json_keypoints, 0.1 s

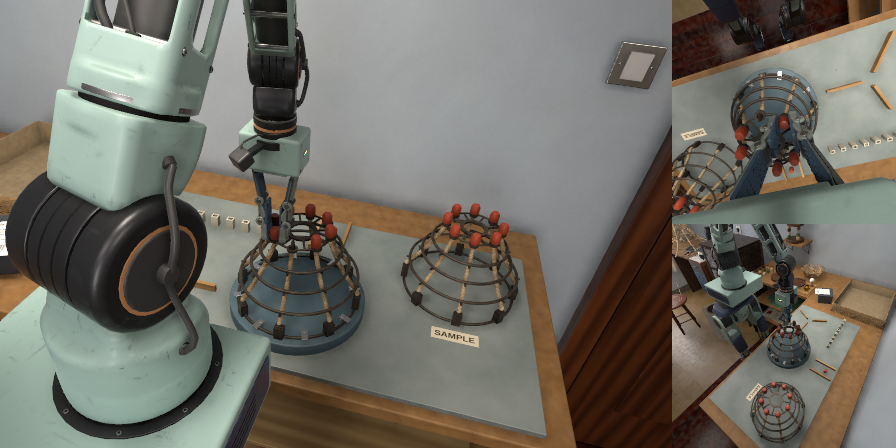R 405 -1 209, 0 -1 -100, 1 100 -1, 18. Base. Camera -218 -219 686, 81 15 -57, 23 -97 8
{"arm": {"points": [404.7, -0.4, 328.8, 405.1, -20.0, 208.9, 405.3, 17.9, 208.7]}, "base": [0.0, 0.0, 0.000]}

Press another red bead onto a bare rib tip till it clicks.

{"arm": {"points": [403.6, 0.8, 323.7, 402.9, -9.4, 203.7, 403.0, 10.6, 203.6]}, "base": [0.0, 0.1, 0.000]}
